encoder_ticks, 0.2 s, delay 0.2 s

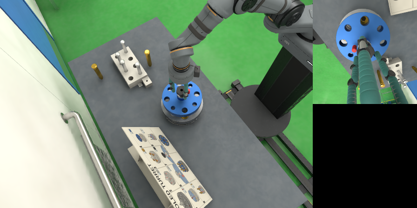R joints 33 -29 46 85 -16 57 -132, 620 -120 201, 0 0 -100, 92 38 0, 58. Torso joints 871. Base. Camera 879 301 1122, -13 -42 -90, -86 50 -11
2428,1718,2571,3013,1872,2701,545,58,871,0,0,2048

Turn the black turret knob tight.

2427,1719,2571,3013,1872,2701,550,39,871,0,0,2048
